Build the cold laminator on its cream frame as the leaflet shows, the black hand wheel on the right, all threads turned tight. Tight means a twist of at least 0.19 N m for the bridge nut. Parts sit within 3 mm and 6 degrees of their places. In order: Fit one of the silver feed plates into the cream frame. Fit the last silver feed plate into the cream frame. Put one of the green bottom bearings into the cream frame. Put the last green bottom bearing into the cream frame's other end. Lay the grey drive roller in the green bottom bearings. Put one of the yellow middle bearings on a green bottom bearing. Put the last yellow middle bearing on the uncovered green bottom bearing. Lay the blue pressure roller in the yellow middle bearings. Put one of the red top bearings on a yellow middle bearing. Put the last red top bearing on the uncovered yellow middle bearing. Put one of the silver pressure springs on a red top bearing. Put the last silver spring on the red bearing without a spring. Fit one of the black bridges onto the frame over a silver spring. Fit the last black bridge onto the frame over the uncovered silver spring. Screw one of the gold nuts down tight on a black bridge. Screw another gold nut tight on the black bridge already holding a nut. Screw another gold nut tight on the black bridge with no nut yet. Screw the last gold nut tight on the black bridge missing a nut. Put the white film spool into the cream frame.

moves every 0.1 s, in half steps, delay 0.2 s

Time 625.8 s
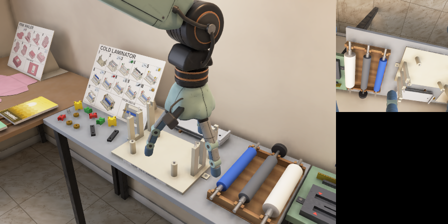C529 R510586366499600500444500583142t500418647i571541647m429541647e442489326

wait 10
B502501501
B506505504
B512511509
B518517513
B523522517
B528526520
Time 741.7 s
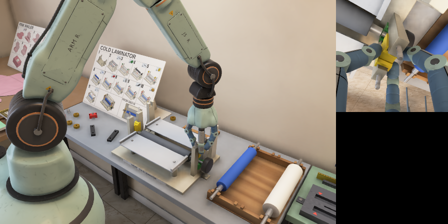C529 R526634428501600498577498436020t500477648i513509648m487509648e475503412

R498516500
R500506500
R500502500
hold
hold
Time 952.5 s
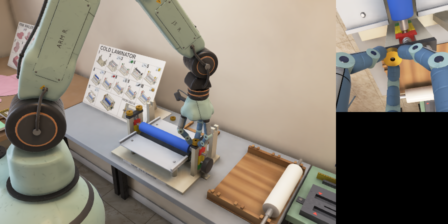C529 R520623424499600499598501480018t500483646i516508646m486511646e465496407

R500498498500594500500
R500500498500576500500i481494490m516486489
R500500500500564498500
R500498498500560498500
R500498498500544500500t501516492i478497490m513483490
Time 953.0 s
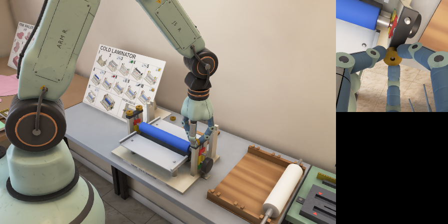C529 R520623424499600500554500416018t500483647i517506646m488512646e465496407

R500498498500530500500
R500498498500524500500t501516492i477501490m511481490
R500498498498522500500
R500498498498520500500t501516492i477503491m511480490
R498498498500520500500
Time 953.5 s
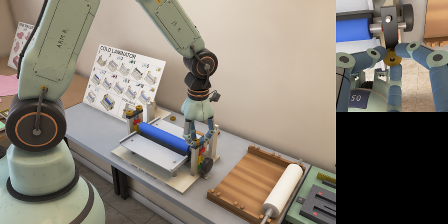C529 R521623424499600500522500403017t500484647i517503646m489513646e465496407

R498498498500522500500t501516492i476504490m511479489
R500500498500492500500t501516492i477505490m511478489
Rt501516492m510478489
Rt502516492i477504490m511478488
Rt502516492m512478488
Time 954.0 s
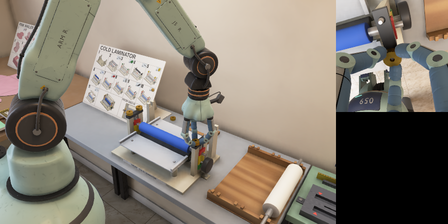C529 R521623425499600500516500401017t500484646i516505646m487512646e465496407

Rt502516492
R498500498500504500500t502516492
R498502498500508500500t502516492m513478488
R498504498500514500500t502515492
R498504498498522500500t502515492
R498504498498526500500t502515492
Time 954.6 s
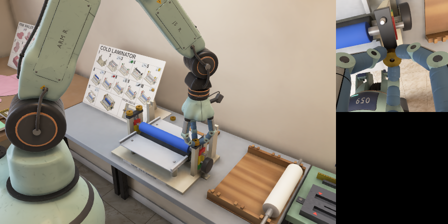C529 R521623425500600500513500401017t500484646i515505646m486511646e465496407

R498504498500526500500t502515492
R498504498500522500500t502515492m513477488
R498504498500516500500t502515492
R498504498500512502500t502515492
R500500500500498500500t502515492
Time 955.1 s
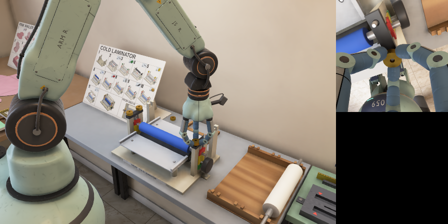C529 R521623425500600499491499400017t500485646i516505646m486511646e465496407

Rt502515492m513477487
Rt502515493
Rt502515493
Rt502515493
Rt501510495i484502494m511484492
Rt500503498i495501498m503495498
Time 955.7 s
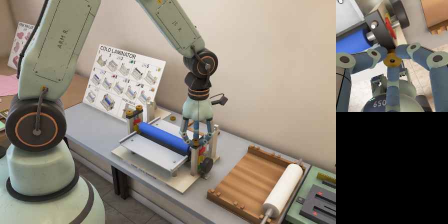C529 R521623425500600499493499400017t500484646i515505646m485511646e465496407

R500498500t500499500i501501500m499500500
R500496500t500497500i503502500m497501500
R500494500t500494500i504504500m495501500
R500492500t500489500i508508501m491503500
R500492500t500492500i506507501m493502500
R500494500m496501500
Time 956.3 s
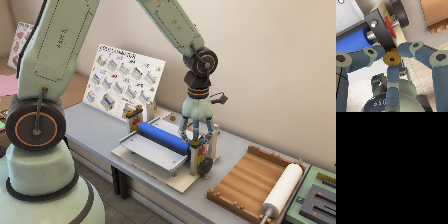C529 R521622425500600499492499400030t500477646i521509646m480513647e464495407

Ri501502500
Ri500501500
hold
R500498500500498500500
R498486502500494500500
R494476504500488500500
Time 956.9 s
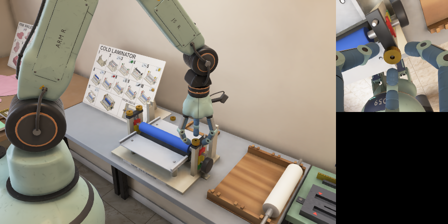C529 R521621425500600499492499400039t500473646i524514647m476514647e464495406

R489472511500474500500
R485472519500458502500
R480474527500442502500
R476480536502430502500
R475484542502420502500
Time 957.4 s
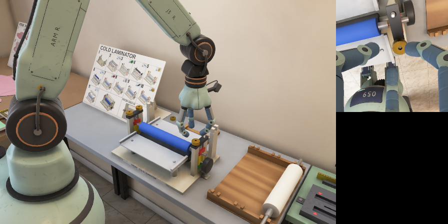C529 R518614429499600499524499403039t500473646i524514647m476514647e458492405

R475490546502412502500
R475494548502412502500
R477498552504410502500
R479500553504410500500
R481504555504412500500
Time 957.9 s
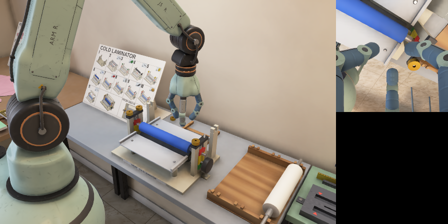C529 R511611441498600501587502451039t500473646i524514647m476514647e455492408

R482506557504410502500
R484508559504412502500
R488510561506412500500
R488512565506410500500
R490514567506410498500
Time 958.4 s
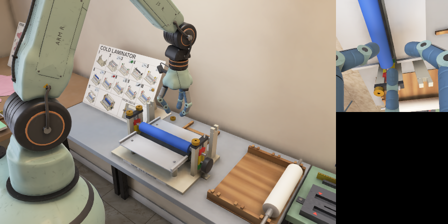C529 R506613457497600502594503533039t500473646i524514647m476514647e457494414

R490516571506410498500
R493518573506412498500
R495520572506412498500
R499522574506410498500
R499526576506410498500
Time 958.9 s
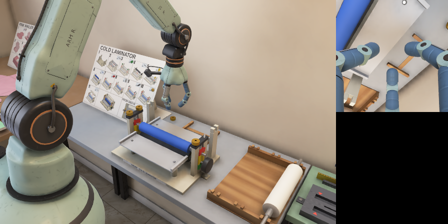C529 R504617477495600503538499593039t500473646i524514647m476514647e461500424

R501530580508412498500
R501534584508412498500
R503540584508412498500
R505548584508412496500
R507560580508418496500
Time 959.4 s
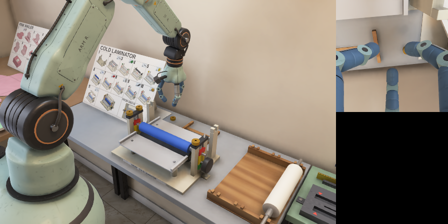C529 R504626499493600505456493589039t500473646i524514647m476514647e466513439

R508566572508428496500
R507568552506448498500
R504562532504470498500
R503546514504488498500
R500528502
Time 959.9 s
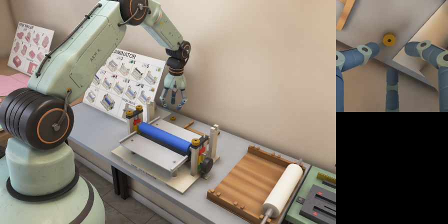C529 R505643515492600505414491550039t500473646i524514647m476514647e471531452

R500514498502500500500
hold
hold
R500502500
R500510500
R500518498
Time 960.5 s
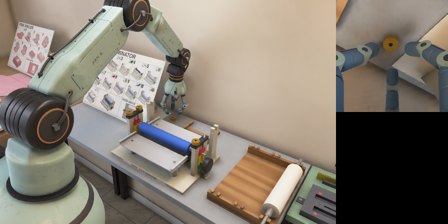C529 R505647516493600507413491549039t500473646i524514647m476514647e472533453

R500528498
R500534500
R500530500
R498522500498500500500
R500510500
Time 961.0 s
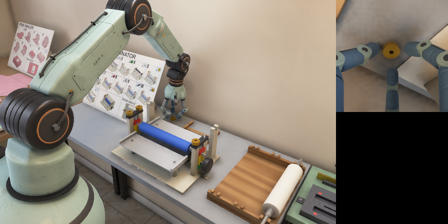C529 R505654516493600506413491549039t500473646i524514647m476514647e473537455

hold
R500500500
hold
Rt500504500i495498500m504497500
hold
Rt500504500i495498500m504497500
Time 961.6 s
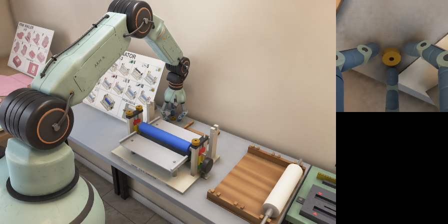C529 R505656516493600506413491549037t500474646i523513647m477514647e474538456

Rt500504500i495497500m505497500
Rt500504500i496497500m505497500
Rt500504500i496497500m505497500
Rt500504500i495497500m505497500
Rt500504500i499500499m501500499
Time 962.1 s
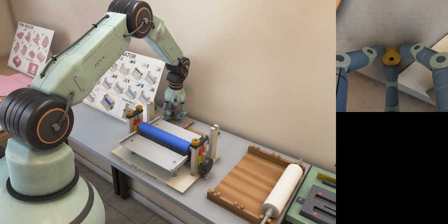C529 R505656516493600506413491549022t500480646i516509647m484510647e474538456

Rt500502499i496498498m505497498
Rt500505497i491495495m509495495
Rt500507496i488493494m513492493
Rm512493494
R500502500
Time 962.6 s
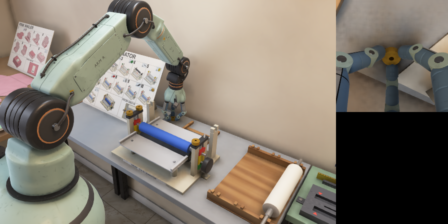C529 R505656516493600506413491549019t500482646i515508646m485509647e474538456

hold
hold
hold
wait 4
R502488500
R502472496
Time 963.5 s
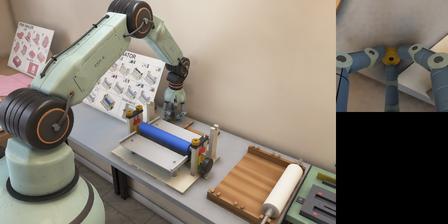C529 R505656516493600506413491549019t500482646i515508646m485509646e474538456

R503452486500498500500
R506436474500494500500
R515424451500490500500
R520422431500486500500
R525426412500482500500
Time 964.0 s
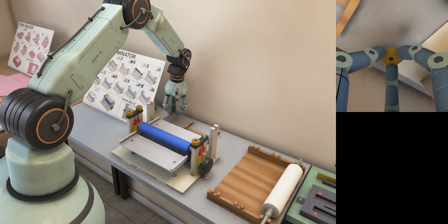C529 R508640507493600506411491544019t500482646i515508646m485509647e472527449

R528432400498480500500
R531442392498480500500
R531450388498478500500
R533458384498478500500
R533464384498478500500
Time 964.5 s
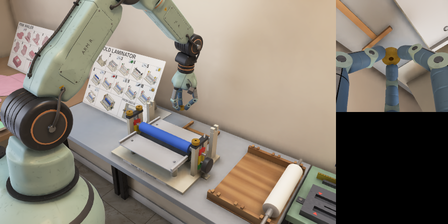C529 R515625482492600505405491528019t500482646i515508646m485509646e471509431

R535468384498476500500
R535472382498476500500
R531480388498478500500
R529486394498480500500
R526494410498482500500
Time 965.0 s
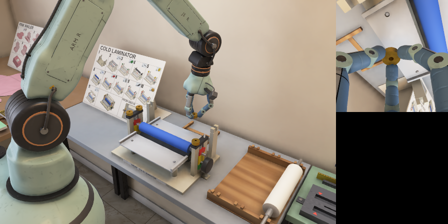C529 R524617451491600503401491507019t500482646i515508646m485509646e469501415

R522500429498486500500
R515506453498490500500
R508510475
R503508490498498500500
hold
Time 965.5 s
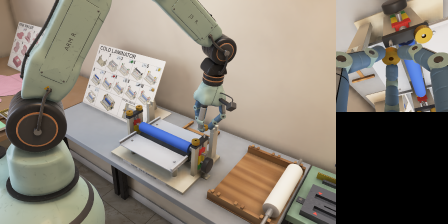C529 R529617434490600502401490496019t500482646i515508646m485509646e471500410

hold
hold
R500502502
R498508502500500498500t500508497i489496495m510493495
R498510502500500496500
R498506500
